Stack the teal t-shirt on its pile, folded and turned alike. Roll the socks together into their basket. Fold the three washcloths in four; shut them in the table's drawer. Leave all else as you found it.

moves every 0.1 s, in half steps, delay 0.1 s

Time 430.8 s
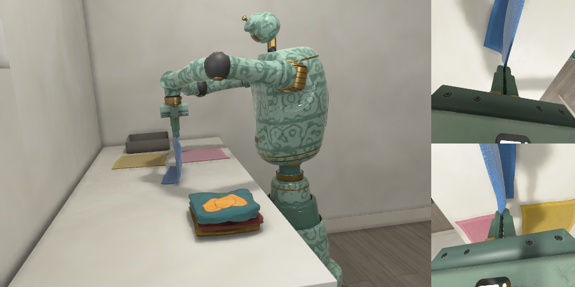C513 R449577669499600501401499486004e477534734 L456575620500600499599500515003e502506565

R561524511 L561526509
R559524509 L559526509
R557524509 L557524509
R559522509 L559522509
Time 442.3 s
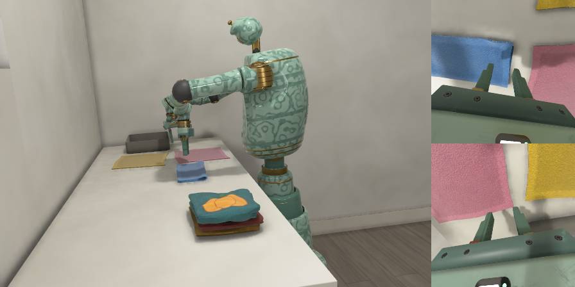C513 R438605751507600501401507488040e493549792 L458608678501599486503514599039e466529618

R501500508500496500500 L514502501498480502500
L506500500498490502500
hold
hold
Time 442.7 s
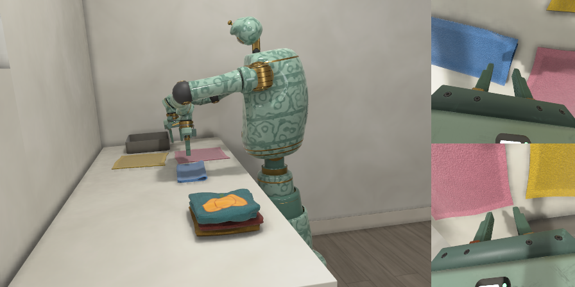C513 R438605752507600501401507485040e494549793 L460609678501599484490516598039e466530618

L502506500
L504514500
L504522500
L504528500
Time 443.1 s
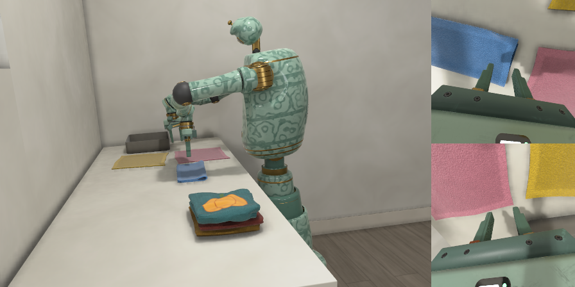C513 R438605752507600501401507485040e494549793 L460611678501599484491516598039e466531619

L504530498502500500500
L504530498
L504524500
L504516500
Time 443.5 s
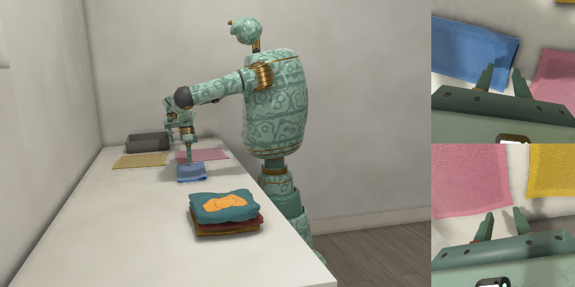C513 R438605752507600501401507485040e494549793 L461617677501599485491515598039e467535619

hold
hold
hold
L500500500
L500502500
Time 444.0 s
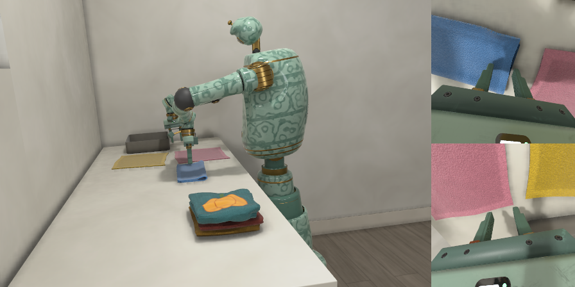C513 R438605752507600501401507485040e494549793 L461619677501599485491515598039e467536619

L500504500
L500504500
L502504500
L502504498
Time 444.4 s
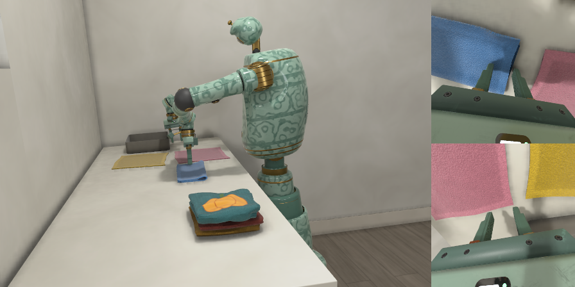C513 R438605752507600501401507485040e494549793 L461620677501599485491515598039e467537619

L502504498
L500504500
L500504500
L502504500
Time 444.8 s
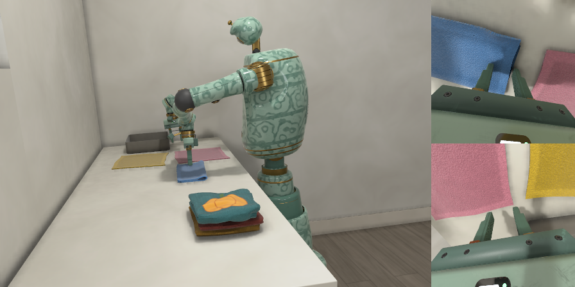C513 R438605752507600501401507485040e494549793 L461621677501599485491515598039e468538619

L502504498500500500497
L502504496
L502504494500500498492
L502504494
